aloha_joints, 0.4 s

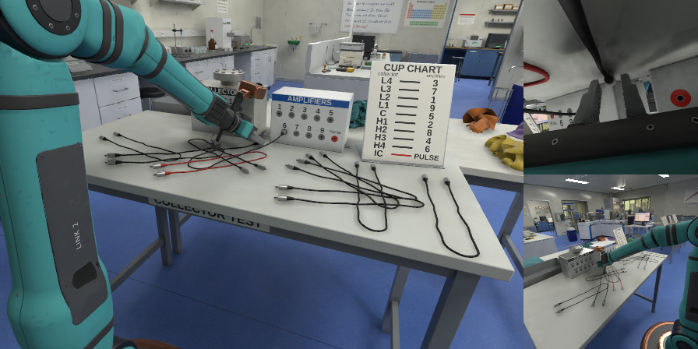R joints -1 0 119 -69 28 87, 765 -82 18, 69 -43 -59, 53 85 0, 27. Camera -182 -386 364, 86 26 -43, 30 -95 3
[-0.024, 0.007, 2.081, -1.198, 0.497, 1.517, 0.25]

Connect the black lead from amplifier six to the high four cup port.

[-0.025, 0.009, 2.084, -1.206, 0.496, 1.527, 0.00]
